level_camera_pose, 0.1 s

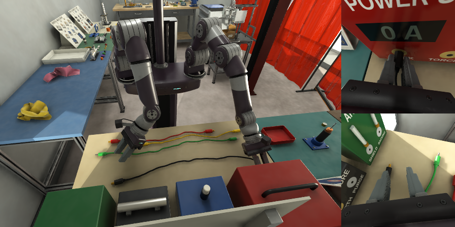R -204 564 360, -58 70 -40, -58 -2 81, 36. L 386 620 327, 31 64 -70, -94 31 -14, 19. Base. Camera 1538, 0 68 73, 100 0 0
R449641340442570460442498581036 L596655332531564430406531486019 B500500500

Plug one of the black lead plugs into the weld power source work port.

L596655332531564430406530486036
